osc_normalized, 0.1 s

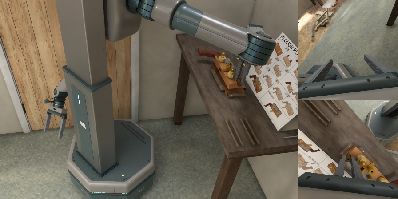R 443 -510 901, 0 0 -100, -4 100 0, 20. L -256 251 392, -56 -31 -77, -17 95 -26, 128. Base. Camera -753 -1030 1845, 53 51 -67, 71 -70 3

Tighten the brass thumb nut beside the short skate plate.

[0.002, -0.001, 0.000, 0.001, 0.001, -0.159, 0.99, 0.000, 0.000, 0.000, 0.000, 0.000, 0.000, -1.00, 0.000, 0.000, 0.000]
